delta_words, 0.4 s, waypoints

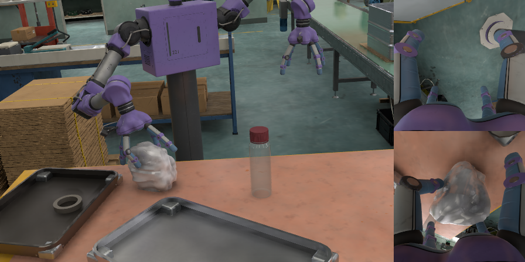R -241 677 1530, 30 94 -17, 48 0 87, 97, tips 0 -62 179, 127 0 172, 0 55 179, -128 0 171. L 432 509 2004, 0 100 0, -90 0 -44, 195, tips 0 110 179, 110 0 179, 0 -110 179, -110 0 179. Camera 1626, -3 36 93, 100 9 0

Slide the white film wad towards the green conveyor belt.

R right 6 up 12 ccw 1 close 15t500529491i492500504m500458483r508500504
